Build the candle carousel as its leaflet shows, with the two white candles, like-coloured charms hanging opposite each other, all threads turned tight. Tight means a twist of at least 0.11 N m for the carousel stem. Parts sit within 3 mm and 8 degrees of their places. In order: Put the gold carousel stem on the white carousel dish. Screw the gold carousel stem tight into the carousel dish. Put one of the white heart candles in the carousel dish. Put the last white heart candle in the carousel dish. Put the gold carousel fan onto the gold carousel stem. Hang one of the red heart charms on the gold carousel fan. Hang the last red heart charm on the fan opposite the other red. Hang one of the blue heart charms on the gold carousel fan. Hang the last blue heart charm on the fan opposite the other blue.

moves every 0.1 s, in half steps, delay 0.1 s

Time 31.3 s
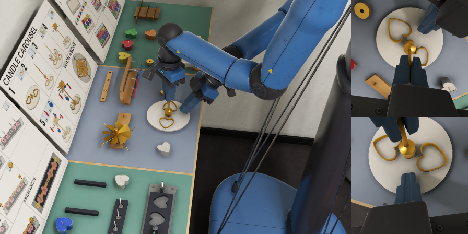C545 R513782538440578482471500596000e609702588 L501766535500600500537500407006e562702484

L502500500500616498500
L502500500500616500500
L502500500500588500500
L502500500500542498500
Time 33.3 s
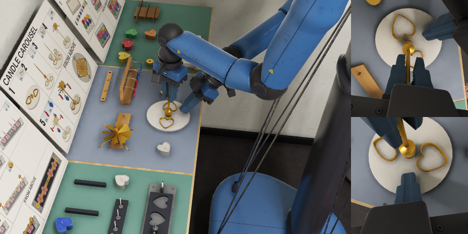C545 R513782538440578482471500596000e609703588 L502765535500600500591500458015e562702484

L500500500500392500500
L500500500500392500500
L500500498500392500500
L500500498500390500500
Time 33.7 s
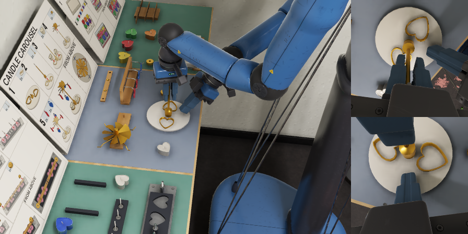C545 R513782538440578482471500596000e609703588 L502765535500600500592500539015e563702484

L498500500500390498500
L498500500500392498500
L500500500498392500500
L500500500498392500500
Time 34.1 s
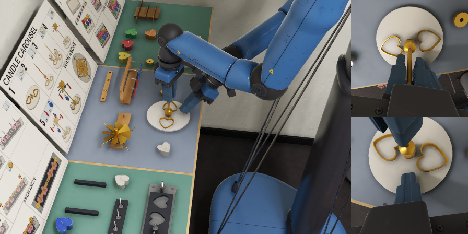C545 R513782538440578482471500596000e609703588 L502765535500600500532500595015e562702484

L500500500500392500500
L500500500500390500500
L500500500500398500485
L500500500500438500500
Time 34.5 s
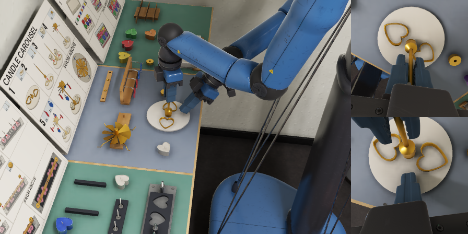C545 R513782538440578482471500596000e609703587 L502765535501600500452500588015e562702484

L500500500500480500500
hold
hold
L500500498500500500500
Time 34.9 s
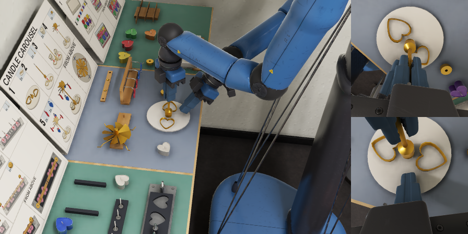C545 R513782538440578482471500596000e609702588 L502765535501600500445500583007e562702484

L500500498500508500500
L500500500500544500500
L500500500500582500500
L500500500500598500500
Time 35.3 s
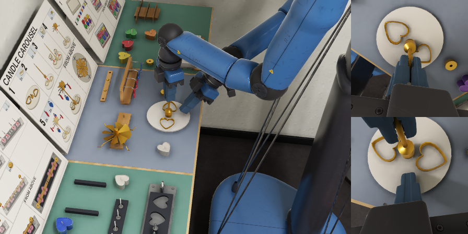C545 R513782538440578482471500596000e609703588 L502765535501600500475500597007e562702484

L500500500500602500500
L500500500500602500500
L500500502500602500500
L500500502502602500500
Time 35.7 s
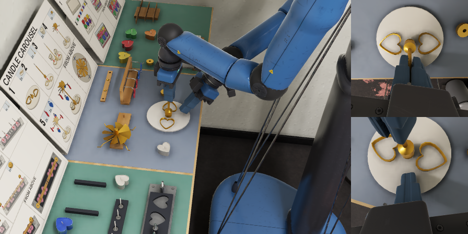C545 R513782538440578482471500596000e609702588 L502765535500600500551500586007e562702484

L500500502502602500500
L502500502500602500500
L502500502502594500500
L502500500502558498500
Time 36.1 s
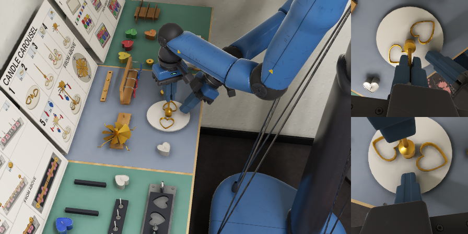C545 R513782538440578482471500596000e609702588 L501765535500600500596500527007e563702484

L502500500500520498500
hold
hold
L502500500502498500510
